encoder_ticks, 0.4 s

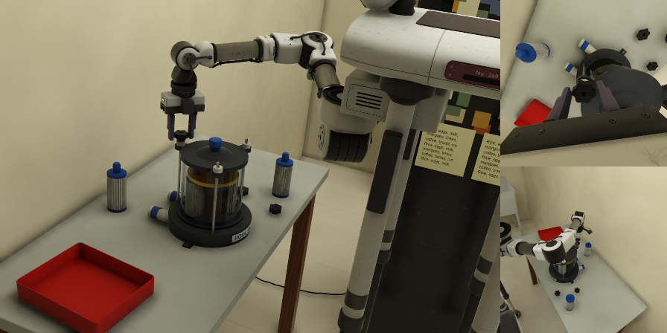R joints 64 109 -89 110 -72 85 85, 702 -58 257, 1 0 -100, -64 -77 -1, 47. Torso joints 664. Base. Camera -6 1224 880, 32 -84 -43, -91 -40 9
2773,3283,1040,3295,1225,3012,3017,47,664,0,0,2048

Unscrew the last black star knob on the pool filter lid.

2774,3309,1023,3297,1242,2989,3630,47,664,0,0,2048
